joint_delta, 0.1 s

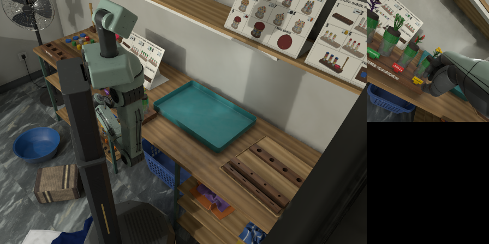R joints -110 -4 125 -60 -104 62, 143 397 136, 32 13 -94, 86 37 35, 20, tips 19 37 149, 31 75 150, 8 76 150, -13 49 79. Torso joints 661. Base. Camera -116 -1086 1400, 28 68 -68, 93 -36 3

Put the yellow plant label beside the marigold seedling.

R463505510484461501519t500489500i500511500m500511500r500500500 B500500500
